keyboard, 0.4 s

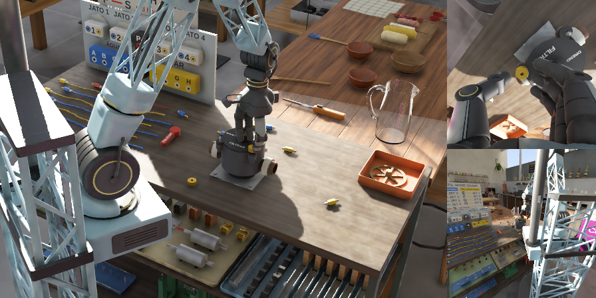R 126 1020 1568, 0 100 -1, -25 1 97, 39, tips 0 -32 176, 30 29 178, 0 30 178, -30 30 178. Base. Camera 2010, 2 56 83, 100 -4 0

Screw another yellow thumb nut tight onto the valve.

> d2 r1 w1 q41
